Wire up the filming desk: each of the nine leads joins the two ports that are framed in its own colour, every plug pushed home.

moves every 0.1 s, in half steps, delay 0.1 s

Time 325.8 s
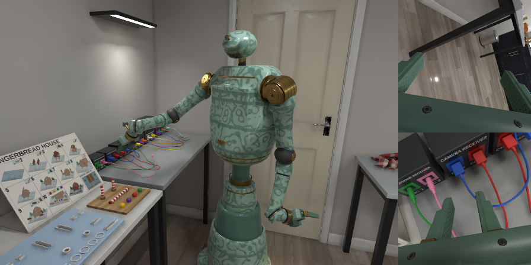C515 R387616585447576537558501582032e457572622 L637685520591532525541428444110e598597519

R586504588502540498500e545522553
R584504588502538498500e549520552
R584506588500538498500
R586508588500540498500
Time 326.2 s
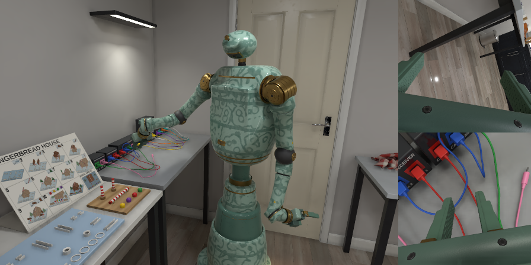C515 R405617604459576550578501563032e467577635 L637685520591532525541428444110e599597519

R582512585502544498500
R573522576502546498500
R546534545502538498500
R520540517502528498500
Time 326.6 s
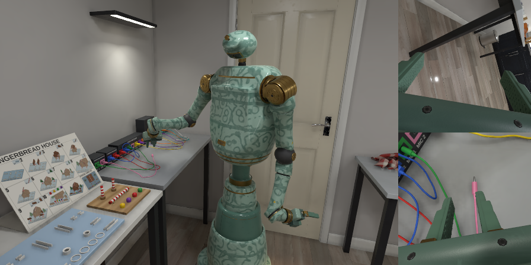C515 R421621621477577559593500536032e481583642 L637685520591532525541428444110e599597519

R506528503
R502510500500504500500
hold
hold
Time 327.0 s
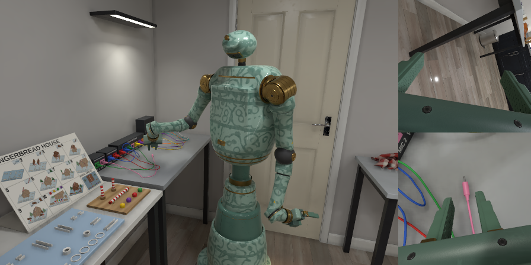C515 R422626622482577562596500527032e483585639 L637685520591532525541428444110e599597519

R496518516500504500489
R491534531500506500500
R490540537500504500500
R493542533500504500500
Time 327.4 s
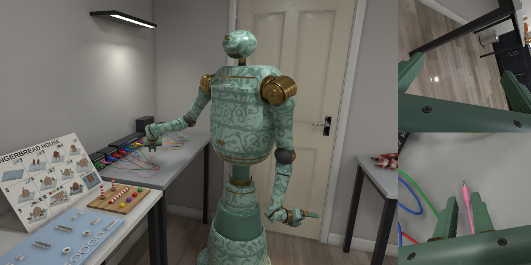C515 R421630626484577562597500525021e481583642 L637685520591532525541428444110e599597519

R497538522
R499530510
R500520502
R500512500
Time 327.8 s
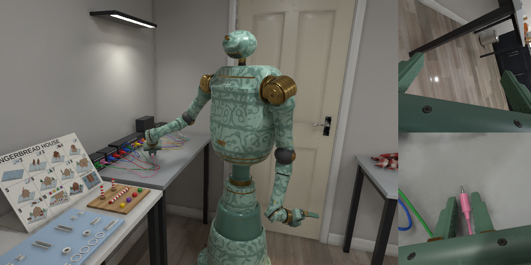C515 R420638630485576563597500523021e480581644 L637685520591532525541428444110e599597519

R500506500
hold
hold
R500502500500500500479
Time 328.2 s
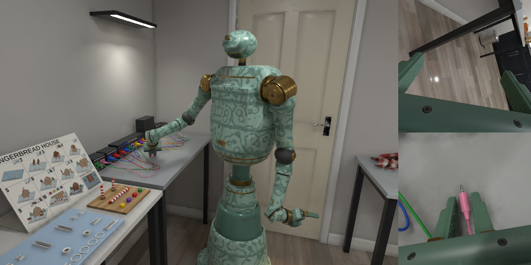C515 R420639630485576563597500523020e479581644 L637685520591532525541428444110e599597519

hold
hold
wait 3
R500470498496498499500
R497436491492494501500
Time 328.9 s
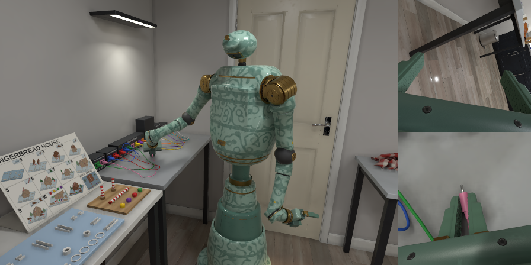C515 R420639630485576563597500523011e479581644 L637685520591532525541428444110e599597519

R495412477482484499500
R495404465474474498500
R489418480471466494500
R481440505469458489500
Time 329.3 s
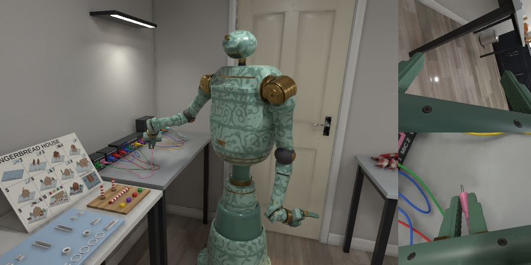C515 R419622625478584550594504534011e480576651 L637685520591532525541428444110e599597519

R475466533472454488500e521442564
R470482552478450487500e535462550
R465494568487446490500
R463502573498446498500
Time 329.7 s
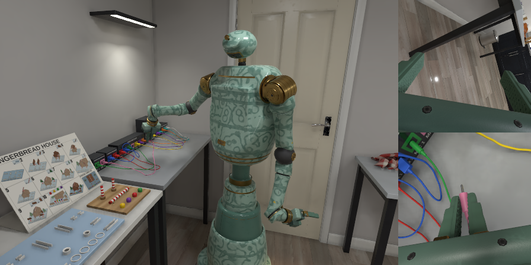C515 R414614631475594524577505563011e484565664 L637685520591532525541428444110e598597519

R463512571511450510500
R464522563519454521500
R463542543524460530500
R462560523523466536500
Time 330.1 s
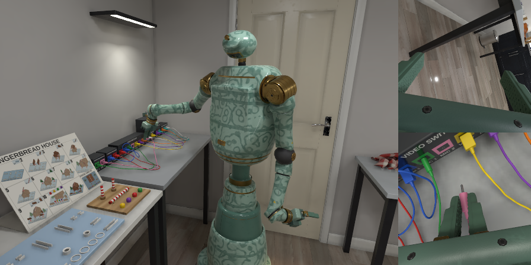C515 R406616646463591517548504587011e492564668 L637685520591532525541428444110e598597519

R456562508518476531500
R456550499511486522500e498534471
R460530498506492513500
R468514499503496507500
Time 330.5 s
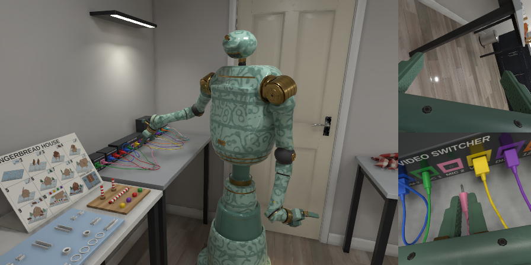C515 R396628650441579519531500595011e495570664 L637685520591532525541428444110e598597519

R482504499
hold
hold
hold
hold
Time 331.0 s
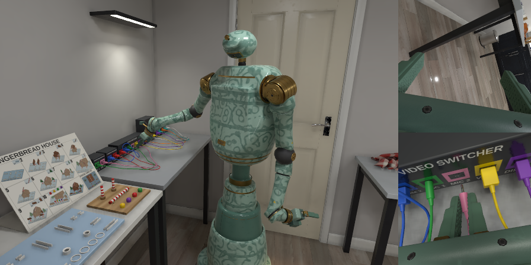C515 R392630650439577519530500595011e492571662 L637685520591532525541428444110e598597519

R492500497
R486500496500502500500
R486500498
R488500502
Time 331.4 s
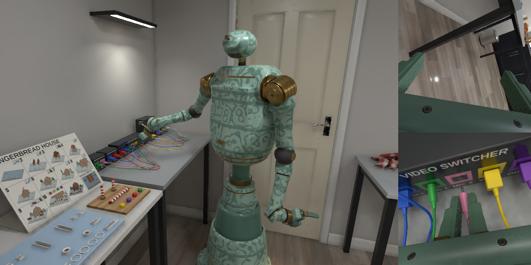C515 R390630649439577520530500595011e491572661 L637685520591532525541428444110e598597519

R490498502
R491498503
R490498502
R487498504
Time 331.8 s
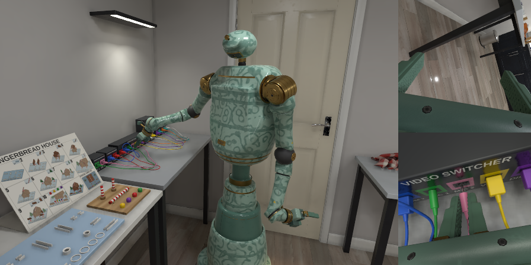C515 R388630650439577520531500595011e489571661 L637685520591532525541428444110e598597519

hold
hold
hold
R490502502
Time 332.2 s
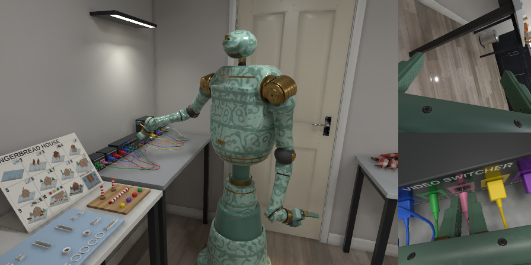C515 R386630651439577520531500595011e487571660 L637685520591532525541428444110e598597519

R479502507
R477502507
R477502507
R481502505
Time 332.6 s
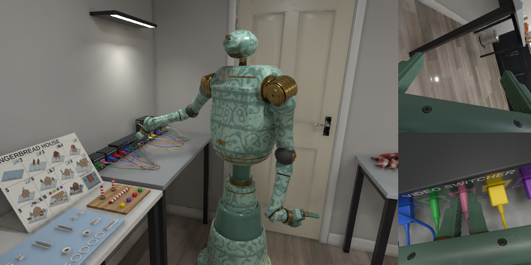C515 R385630651440578520531500595011e485570660 L638685520591533525541428444110e598597519

R483502506
R491502503
R502502500
R502502498
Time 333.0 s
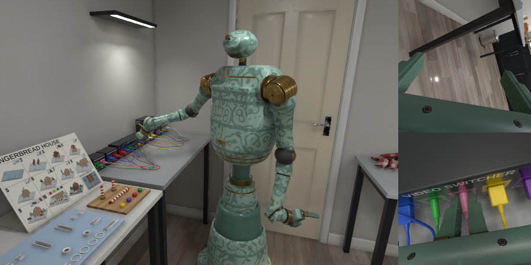C515 R385630651440577520530500595011e485570660 L637685520591532525541428444110e598597519

R502502498500500502500
hold
hold
R502500498500500500521
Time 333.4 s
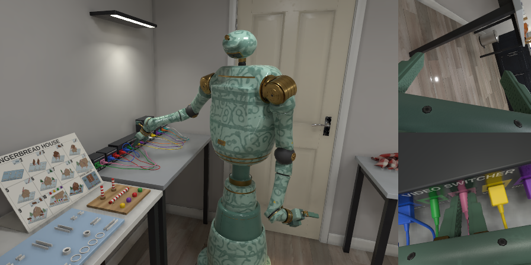C515 R385630651439576520531500595011e486571660 L637685520591532525541428444110e598597519

hold
hold
hold
R500500500
hold
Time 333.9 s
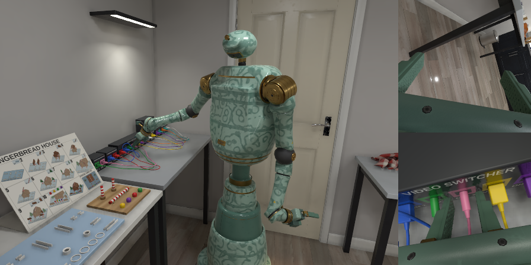C515 R385630651439576520531500595032e486571660 L637685520591532525541428444110e598597519

hold
R517478494
R536454489500502498500e531490523
R557436484501504494500e538488528
R572426481501504490500e542484529
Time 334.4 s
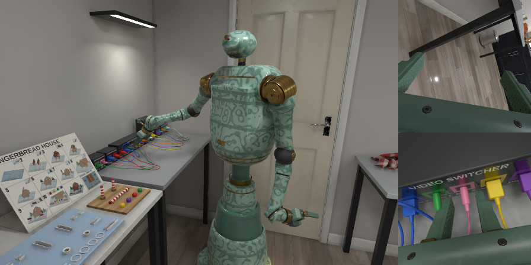C515 R390624649440577520532500595032e492569664 L637685520591532525541428444110e598597519

R582424480502504488500
R588428481502506488500
R590430481502508486500
R586434483502508486500
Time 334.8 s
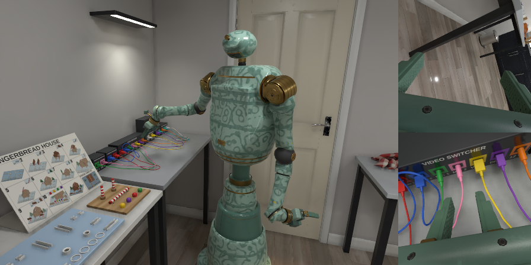C515 R406610645446581523534497594032e499566669 L637685520591532525541428444110e598597519

R571448486501506490500e525494508
R552462492501504492500e517498505
R527480496
R508494499
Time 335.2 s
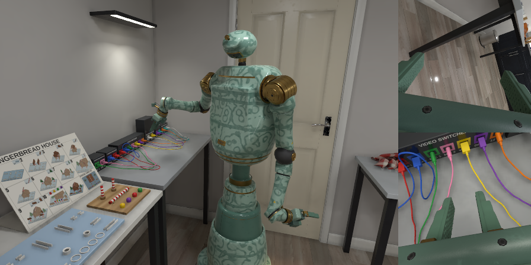C515 R421598642452584526537493592032e505564671 L637685520591532525541428444110e598597519

hold
hold
hold
hold
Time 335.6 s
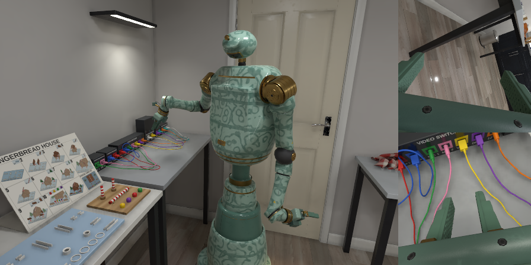C515 R422597642453585526538493592032e505564671 L637685520591532525541428444110e598597519

hold
hold
hold
hold
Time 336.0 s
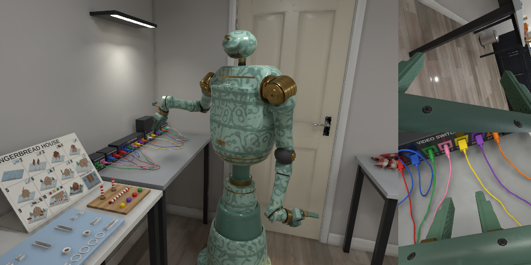C515 R422597642453585526538493592032e505564671 L637685520591532525541428444110e598597519

hold
hold
hold
hold
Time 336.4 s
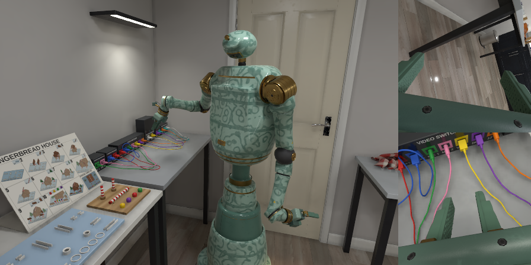C515 R422597642453585526538493592032e505564671 L637685520591532525541428444110e598597519

done
